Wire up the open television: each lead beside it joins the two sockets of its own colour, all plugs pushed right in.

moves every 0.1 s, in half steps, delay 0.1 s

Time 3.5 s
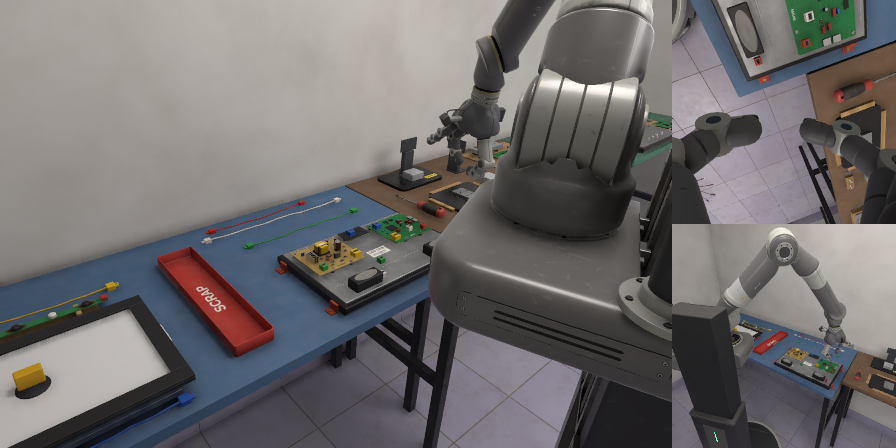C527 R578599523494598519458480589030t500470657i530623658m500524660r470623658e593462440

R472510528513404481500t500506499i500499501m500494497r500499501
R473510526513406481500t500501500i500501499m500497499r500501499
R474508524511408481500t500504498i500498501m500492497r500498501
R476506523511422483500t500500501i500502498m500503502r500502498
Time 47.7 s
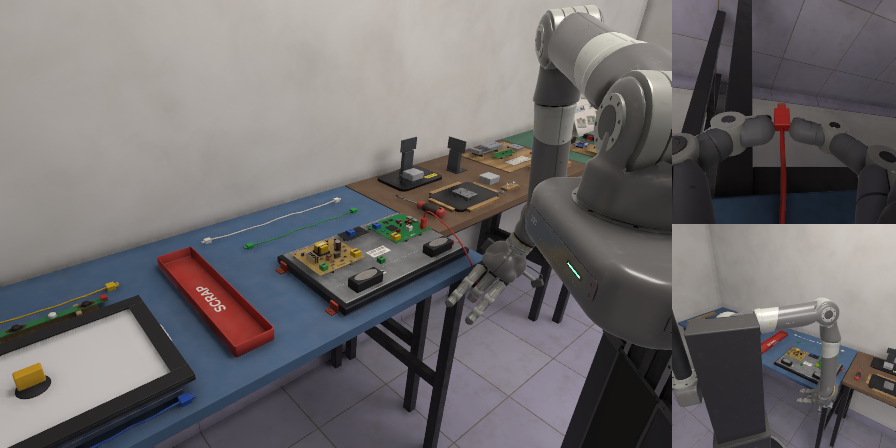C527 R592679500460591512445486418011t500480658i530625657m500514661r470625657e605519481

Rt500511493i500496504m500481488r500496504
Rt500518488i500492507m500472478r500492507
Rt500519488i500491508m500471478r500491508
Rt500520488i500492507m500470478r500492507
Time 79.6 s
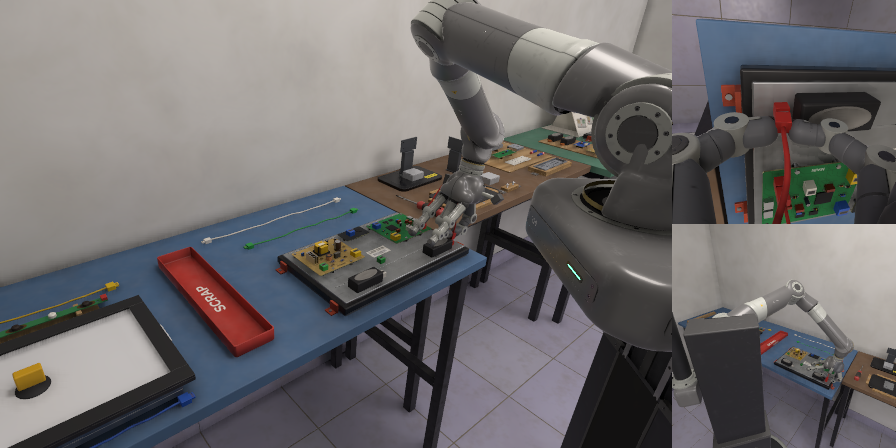C527 R576646520483598487426478436007t500483656i530626656m500514658r470626655e546515467

R502514501t500497500m500502501
R501510498t500496500m500502502
R499506497t500494500m500506502
Rt500494501i500499501m500508504r500499501
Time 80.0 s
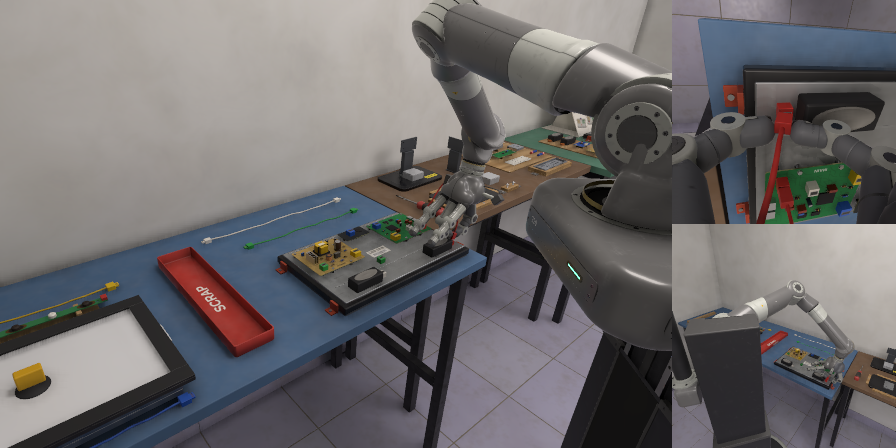C527 R577647521482598487427478436012t500480657i530626656m500515656r470626655e547515467

R500502496501500498500m500510505
R500496496505502491500t500499501m500511506
R496492492509502486500m500511506r500499501
R495492490512502485500m500509505
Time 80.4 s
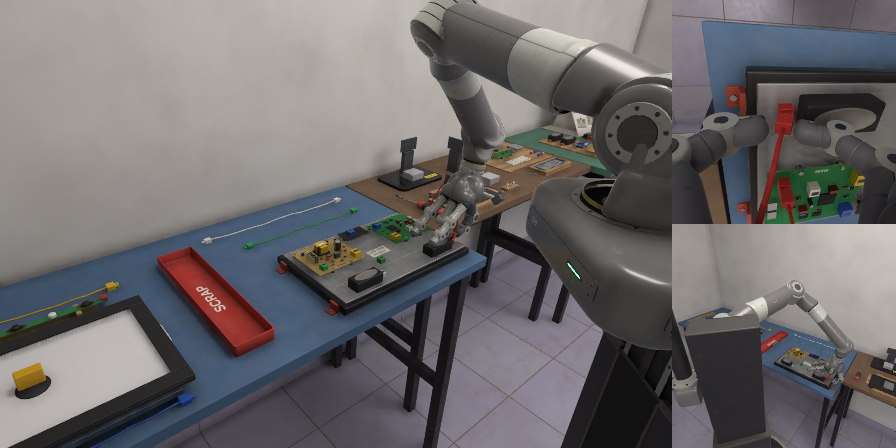C527 R577646521485598488426481436022t500475658i530625656m500520658r470625656e545514466

R499494491510502485500m500507504
R501498496506502489500
hold
R501502498501500498500m500501501
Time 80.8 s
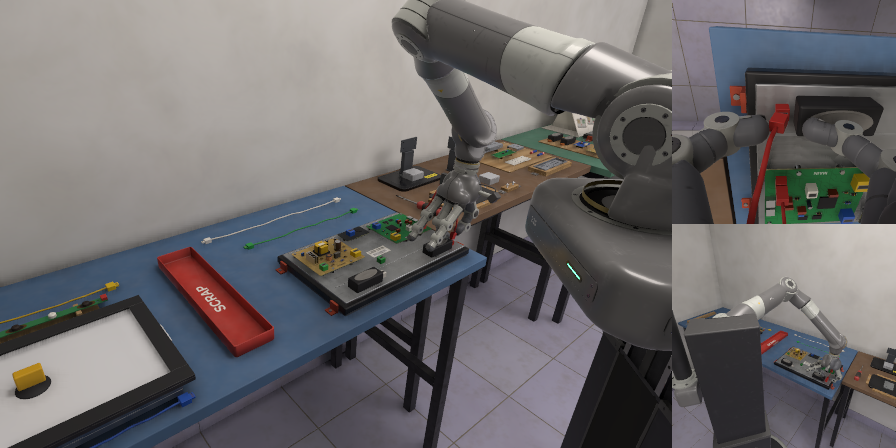C527 R577644519494600495423492436028t500475658i530625657m500526662r470625657e537513460

Rm500500501
Rt500504500m500496499
Rm500493499
Rt500501500
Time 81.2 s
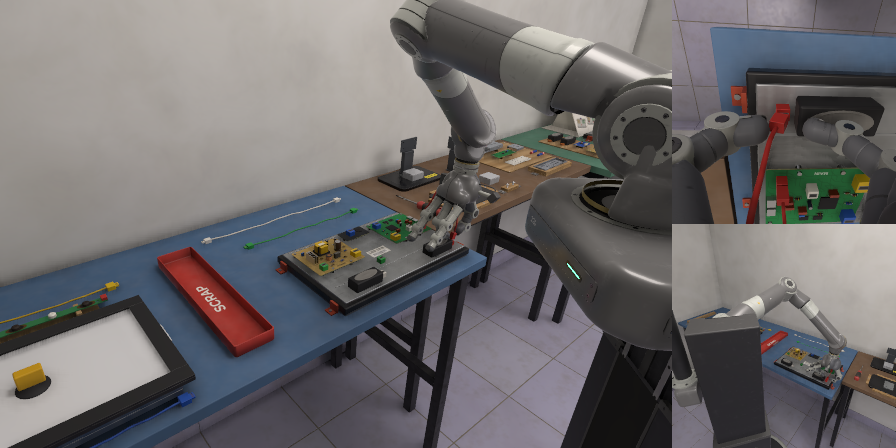C527 R577644519495600495423493436027t500476658i530625657m500526662r470625657e537513460

Rt500497500m500494499
Rt500497500m500494499
R498500499m500494499
Rm500495500
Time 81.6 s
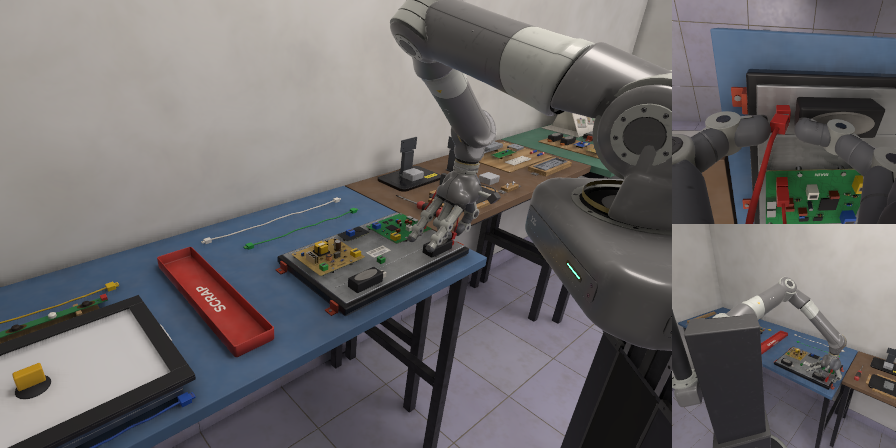C527 R577645519495600495423493436020t500476658i530625657m500519660r470625657e536513460

Rm500495500
Rm500495500
Rm500495500
Rm500495500
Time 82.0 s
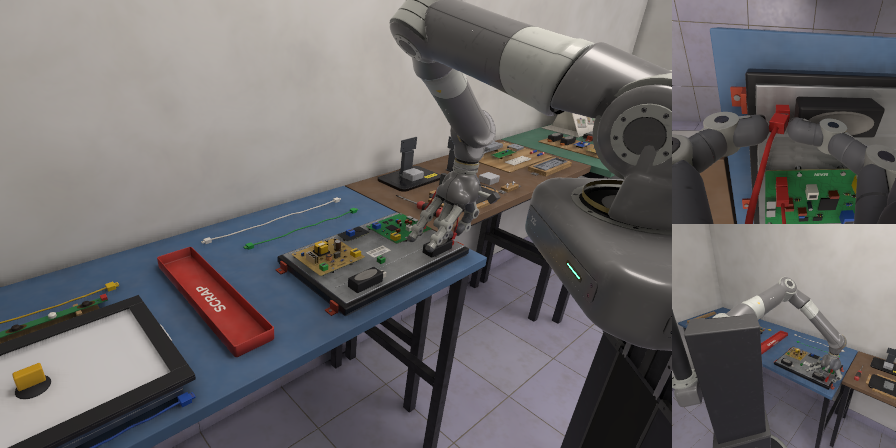C527 R577645519495600495423493436014t500475658i530625657m500512660r470625657e536513460

Rt500505498i500499501m500495497r500499501
Rt500514494i500496503m500484489r500494505
Rt500521489i500493506m500474480r500493506
Rt500522488i500492507m500470476r500493506
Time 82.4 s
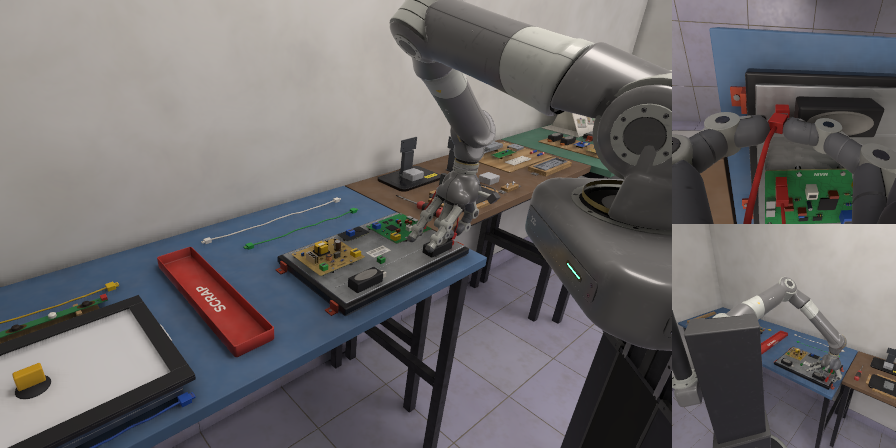C527 R577645519495600495423493436009t500477657i530624658m500510660r470624658e536513460

Ri500492506m500468474r500492506
Rt500519491i500492506m500466473r500492506
R504498501i500492506r500492506
Ri500492505m500466472r500492505
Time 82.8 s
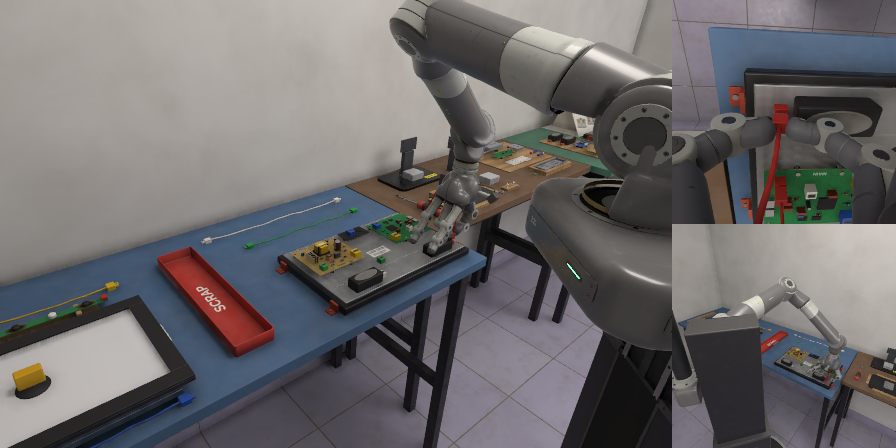C527 R577645519495600495423493436007t500481656i530614666m500511661r470614665e536513460

Ri500492505r500492505
Ri500495503m500465471r500492505
Rt500517490i500494503r500492505
hold
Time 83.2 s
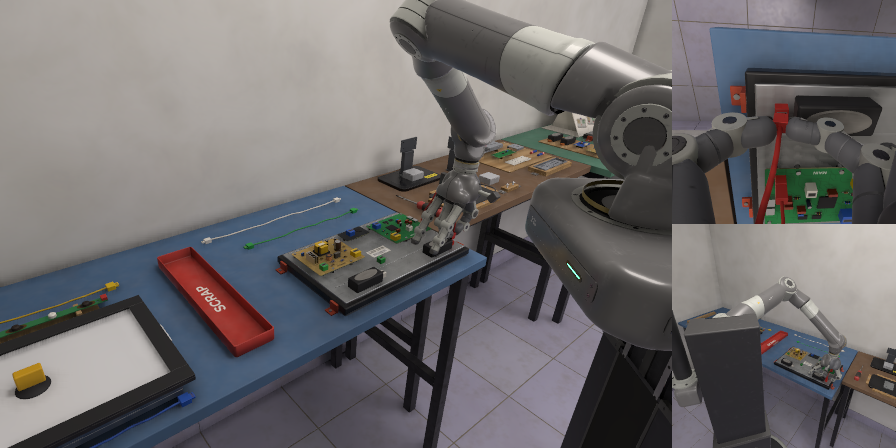C527 R577644519495600495423493436006t500481656i530605671m500511661r470605671e536513460

hold
Ri500495502r500499500
R502502501
Ri500495502m500465470
Rt500517491i500496502r500498501
hold
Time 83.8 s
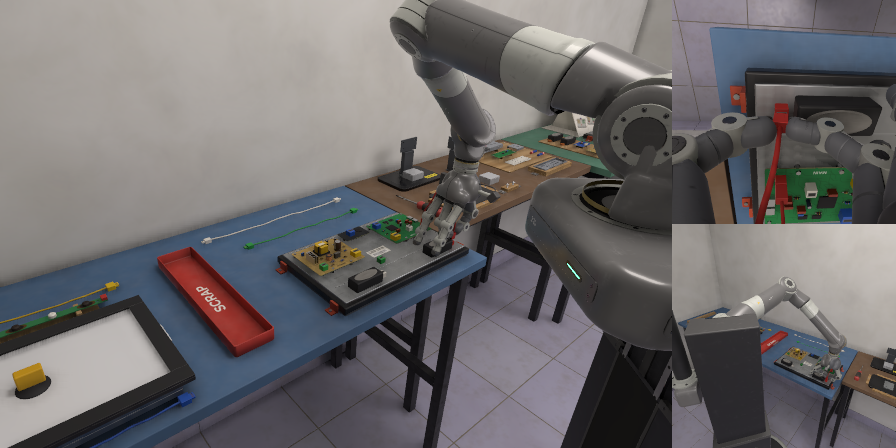C527 R577644519495600495423493436006t500481656i530597675m500511661r470599675e536513460

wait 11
Rm500465469r500499500
hold
hold
Rt500517492r500499500
hold
hold
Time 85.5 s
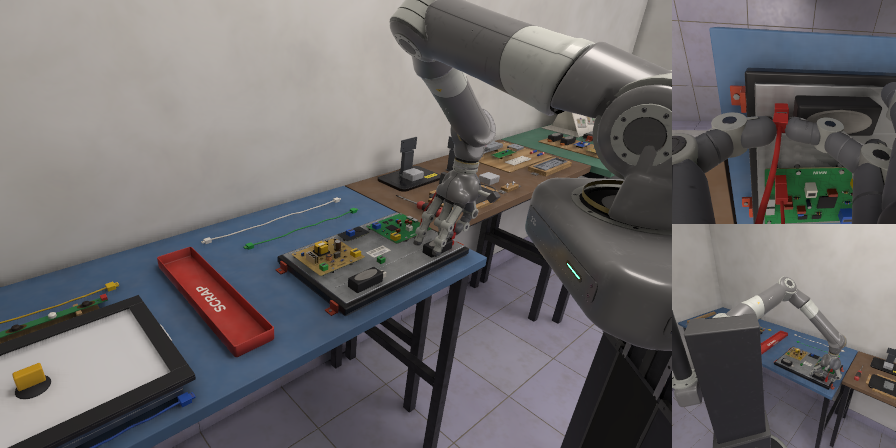C527 R577644519495600495423493436006t500481657i530594677m500511661r470596676e536513460

hold
R502502501
Rm500465468
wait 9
Rt500516492m500465467
hold
hold
hold
hold
hold
hold
R502506501
R500510500
R501512498
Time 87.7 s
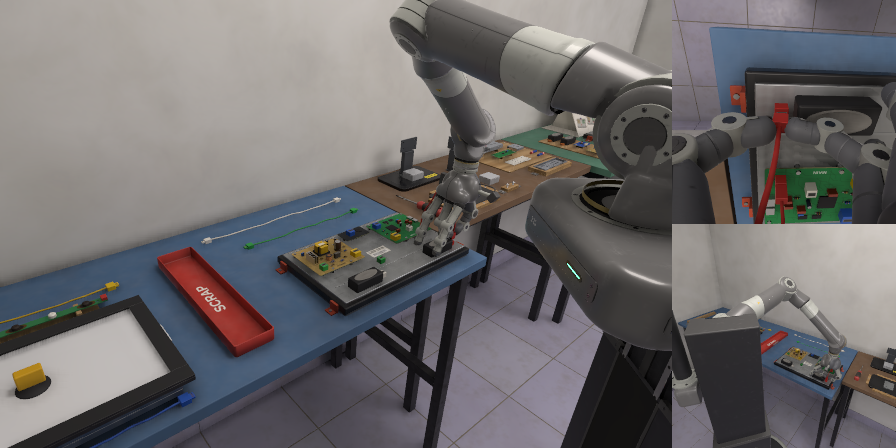C527 R577644519495600495423493436006t500481657i530594677m500511661r470595676e536513460

R501512498
R501514498
R501516498
R503518499
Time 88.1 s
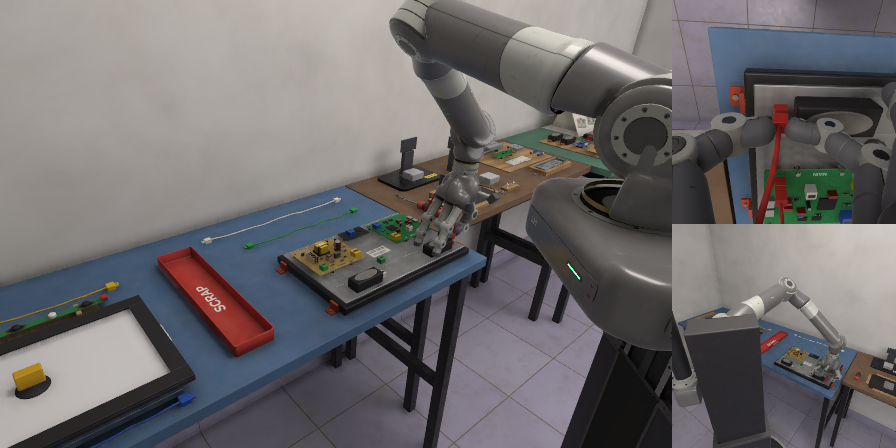C527 R576645519495600496423493436007t500481657i530594677m500511660r470595676e536513460

R503520499t500519488m500468475
hold
hold
hold
R501520498
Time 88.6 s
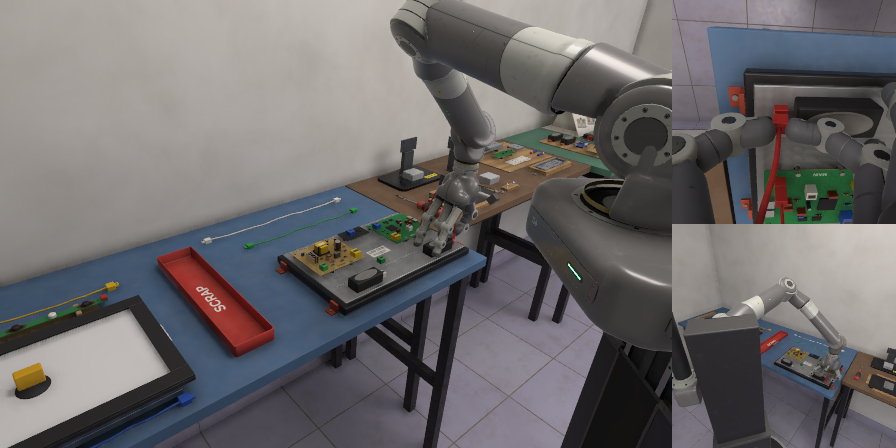C527 R577645519494600495423493436007t500481656i530594677m500511660r470595676e537513460

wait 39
R502518501t500510495m500481489
R502516501500500500500t500500499m500499500
R502514501t500498500m500501500
Rt500497500m500502500
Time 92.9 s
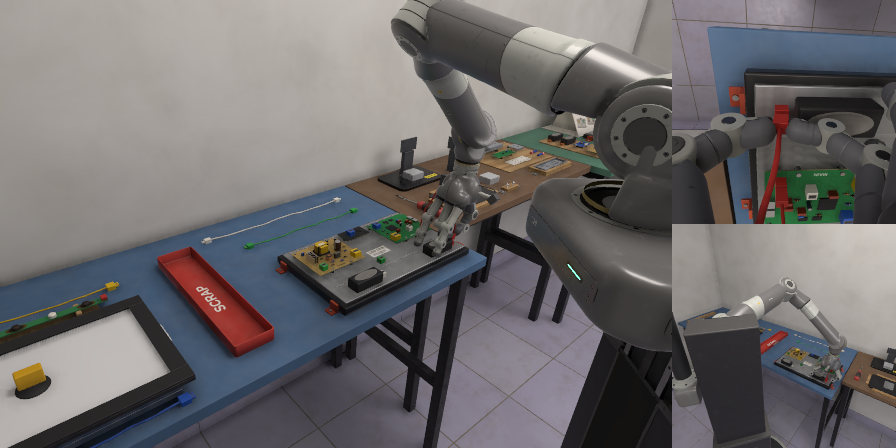C527 R577645519494600495423492436008t500480655i530594677m500512659r470595676e537513460

R500510500t500496501m500503501
R498506499t500496501m500503502
R500502500m500504502
R500500500t500497500m500505503
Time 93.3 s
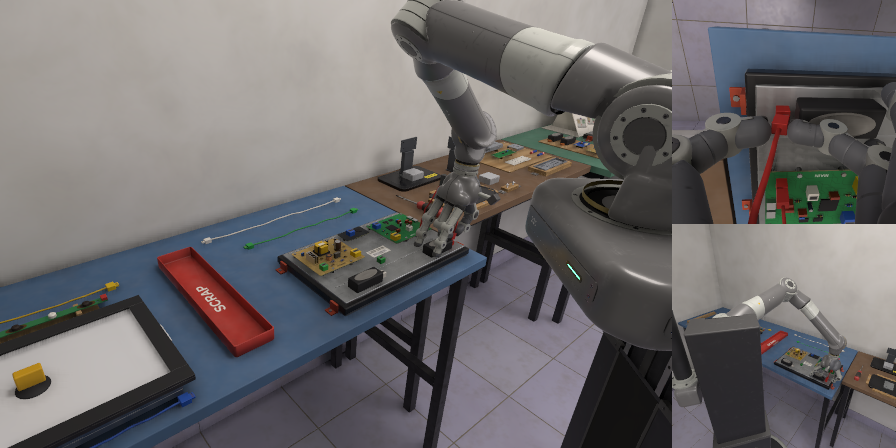C527 R577645519494600495423492436013t500477656i530594677m500513658r470595676e537513460

Rt500501500
R501498498501500498500t500503500m500504503
R500496500
R500496500
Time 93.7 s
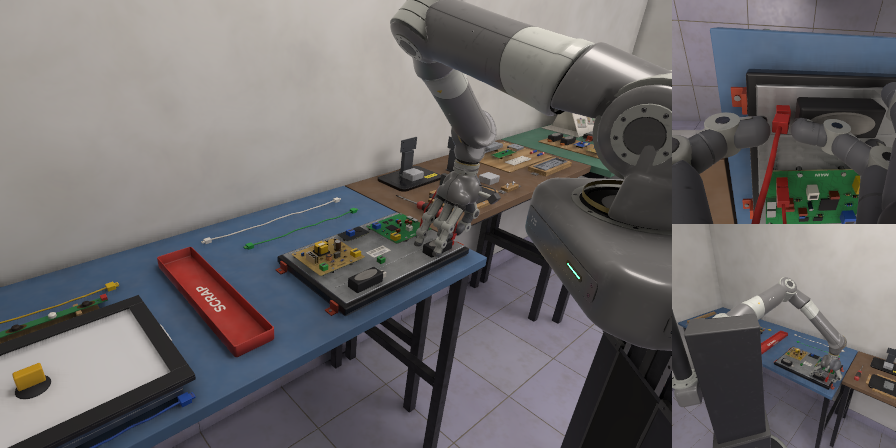C527 R577645519495600496423493436017t500477656i530594677m500517660r470595676e537513460

hold
Rt500500501i500513494m500502499r500512494
Ri500519489r500520489
Ri500519489r500520488
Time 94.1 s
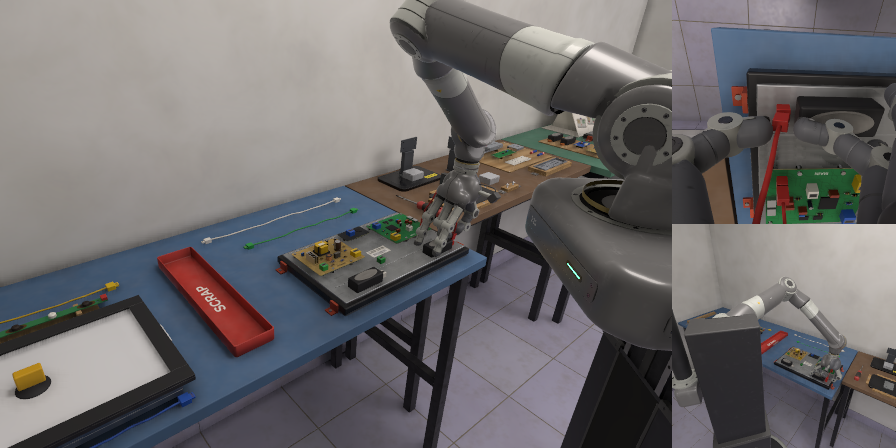C527 R577644519495600496423493436017t500478656i530601674m500519661r470600674e536513460

Rt500504501i500520485m500494499r500520485
Rt500505501m500495500
Rm500495500r500509493
Rt500498501m500495500
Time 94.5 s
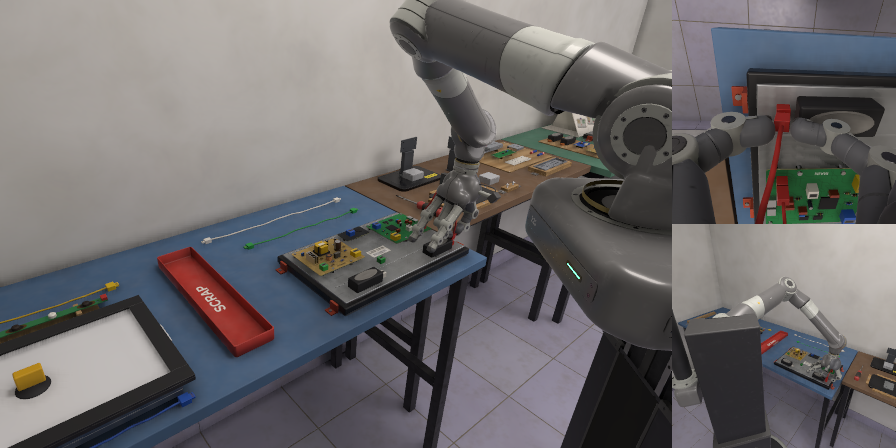C527 R577644519495600496423493436011t500481657i530622659m500515660r470622658e536513460

Rt500502499m500494497r500501500
Rt500510494i500495504m500483489r500495504
Rt500518489i500493506m500474481r500492507
Rt500520487i500492506m500472478r500490508
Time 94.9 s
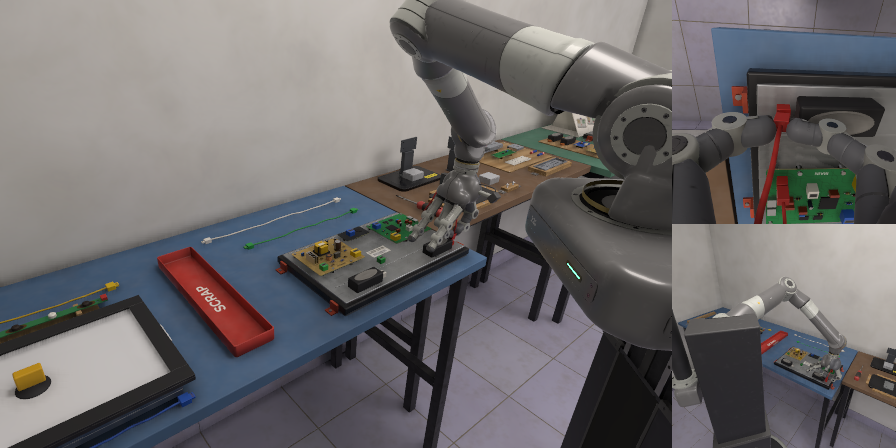C527 R577644519495600496423493436007t500482657i530622659m500512659r470621660e536513460

Rt500520488i500492506m500470478r500493506
Ri500492506r500494504
Ri500492505m500469477r500497502
R500500500i500492505r500497502
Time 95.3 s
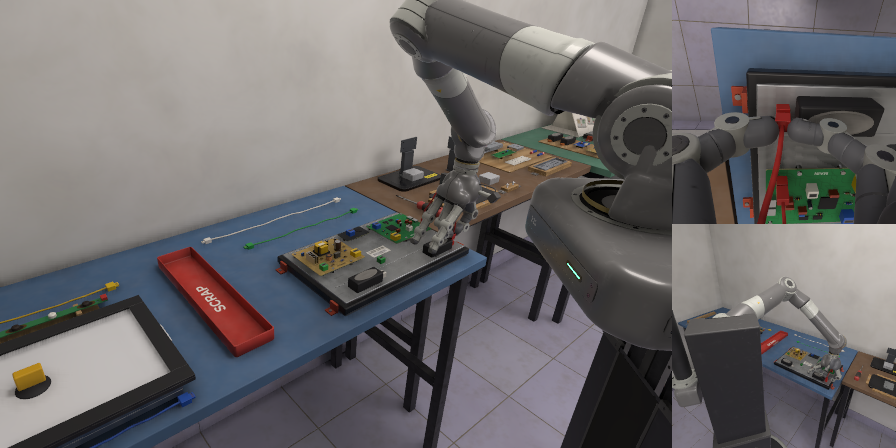C527 R577644519495600496423493436007t500483657i530613666m500513660r470610669e536513460

Ri500492505r500495503
Ri500492505
R500504500i500492505
R500510500i500491504r500496502
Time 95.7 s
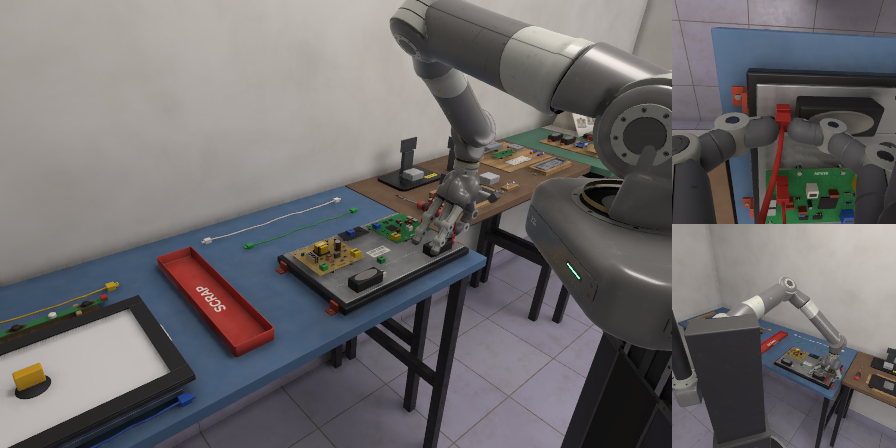C527 R577644519495600496423493436006t500483657i530603672m500513660r470605672e536513460

R500512500
R500516500i500495502r500496502
R501518498r500496502
R499520497
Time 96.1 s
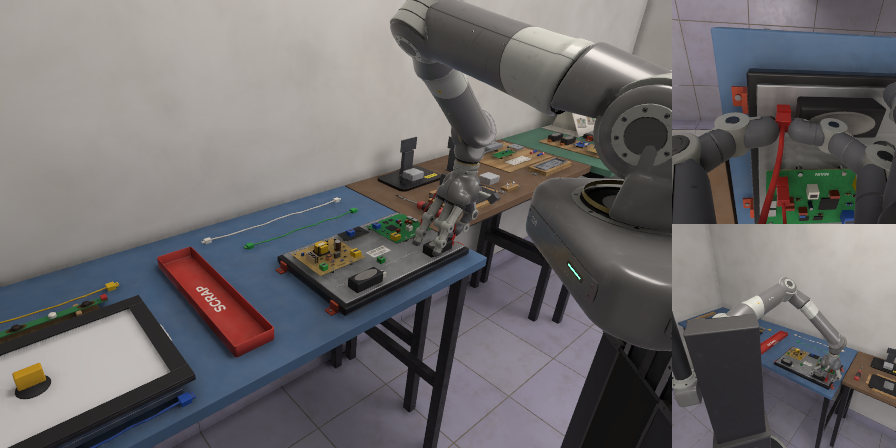C527 R577645519495600496423493436007t500483656i530595676m500514660r470602673e536513460

R501520498r500497501
R501522498
Rr500497501
Rr500496501
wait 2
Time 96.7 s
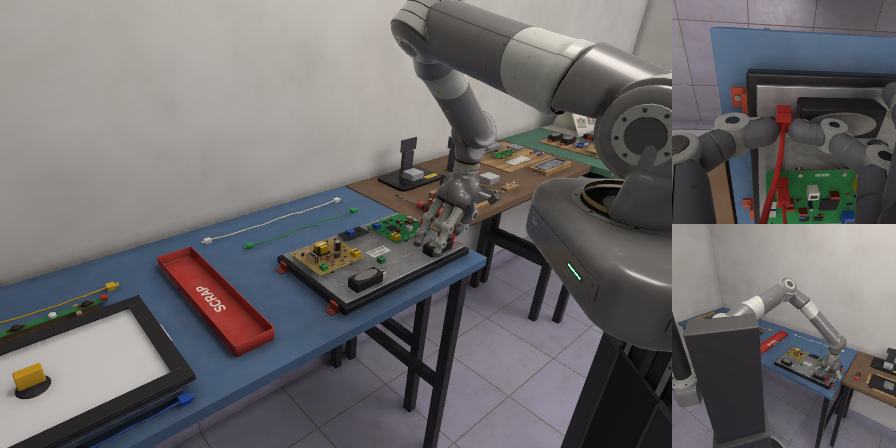C527 R577645519494600496423493436007t500484656i530594676m500514659r470595676e537513460

R499524497
R499526497
R499528497
R499530497
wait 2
R499528497495500502500
R499526497493500506500
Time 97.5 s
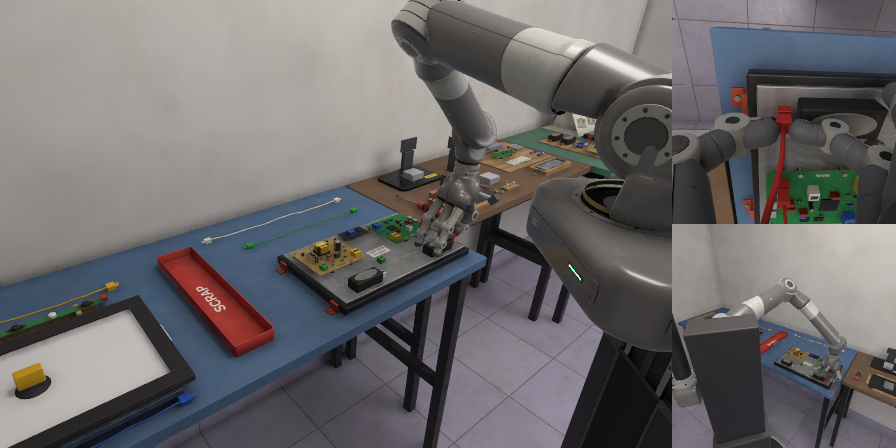C527 R577645519494600496424492436007t500484656i530594676m500514658r470594676e537514461

R499526497493500508500
R498526495491500507500
R496526494492500505500
R496526494494500504500
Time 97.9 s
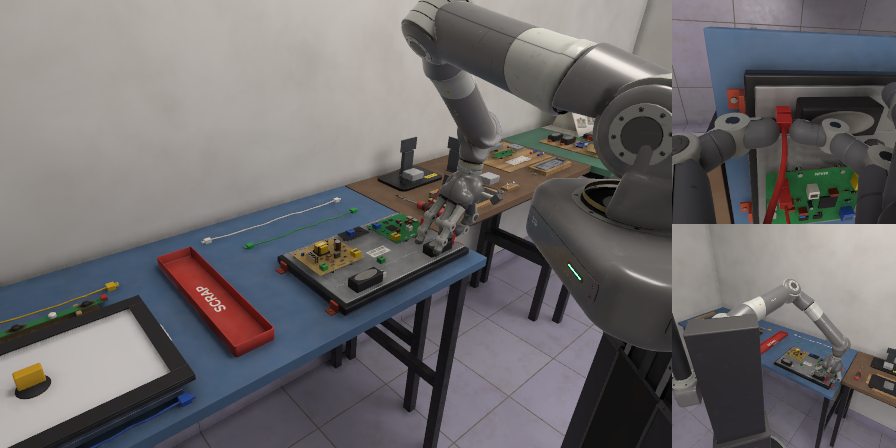C527 R577646519488599490424484437007t500484655i530594676m500514658r470594676e542514464

hold
hold
R499522497t500514493m500474485
R502518501500500500500t500505498m500490496
R502516501t500499500m500499500
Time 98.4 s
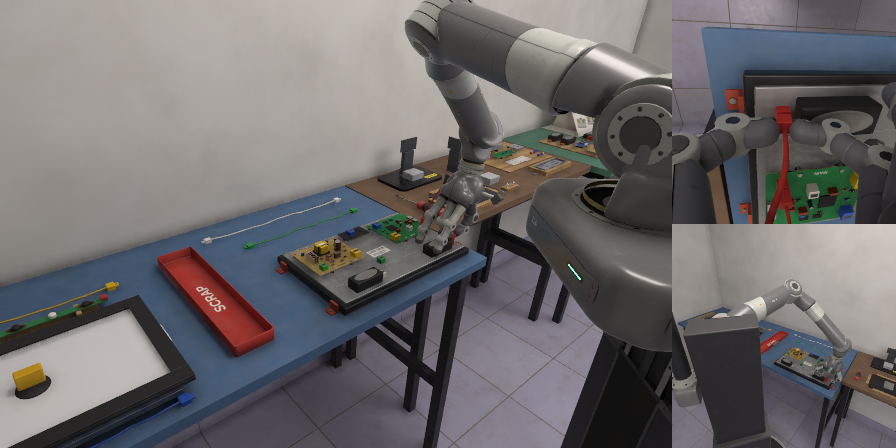C527 R577646519486598489424483437007t500484655i530594676m500515658r470594676e543514465

R502514501t500497500m500501500
R500510500t500496501m500502501
R500506500501500498500
R497494497506500489500i500504498m500502502r500504498
